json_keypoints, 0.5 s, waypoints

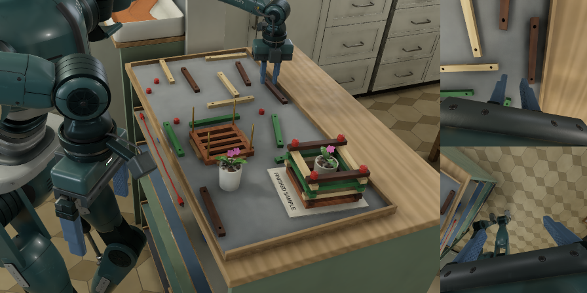R 367 -311 290, 0 0 -100, 0 -100 0, 110. L 429 528 85, 0 0 -100, 91 41 0, 26. Base. Camera 651 -709 781, -22 76 -61, 95 31 5
{"right": {"points": [366.5, -310.9, 410.4, 366.6, -245.8, 290.4, 366.6, -375.8, 290.4]}, "left": {"points": [429.6, 528.3, 205.0, 450.1, 537.7, 85.0, 408.4, 518.8, 85.1]}, "base": [0.0, 0.0, 0.000]}

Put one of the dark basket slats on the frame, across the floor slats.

{"right": {"points": [366.6, -310.9, 410.3, 366.6, -245.9, 290.3, 366.6, -375.9, 290.3]}, "left": {"points": [441.9, 582.9, 164.9, 459.3, 598.0, 44.9, 424.0, 568.8, 44.9]}, "base": [-0.1, 0.0, 0.000]}
